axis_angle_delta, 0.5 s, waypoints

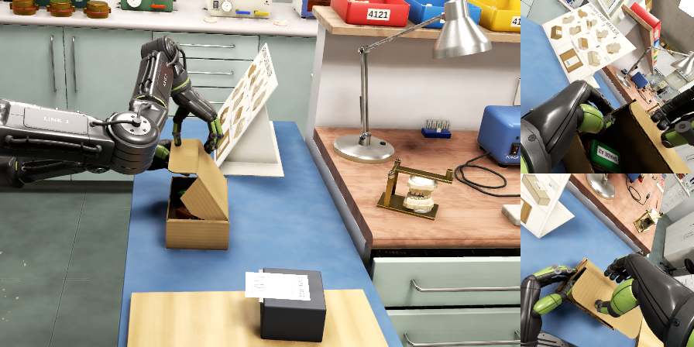R 524 54 192, -14 2 -99, 99 -10 -14, 51, tips 15 14 124, 21 80 125, 4 80 125, -13 80 122, -28 83 110. L 537 117 118, 82 -56 -14, -56 -83 0, 0, tips 16 -38 124, 20 -52 125, 6 -52 124, -12 -54 120, -27 -50 109. Base. Camera 240 -1293 778, 29 86 -43, 96 -28 8

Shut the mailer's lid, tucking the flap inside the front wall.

right position: -0.3 0.1 -2.7; rotation: 0.78 -0.50 0.37 0.3; gripper: 5.2; thumb: 0.0 0.0 0.0; index: 0.0 0.0 0.0; ring: 0.0 0.0 0.0; little: 0.0 0.0 0.0
left position: 0.0 -0.1 -0.1; rotation: 0.13 0.67 -0.73 0.3; thumb: 0.3 -1.8 -0.7; index: 0.0 1.1 -0.5; middle: -0.1 1.1 -0.6; ring: 0.0 0.0 0.0; little: 0.0 -0.1 0.0
base: 0.0 0.0 0.0
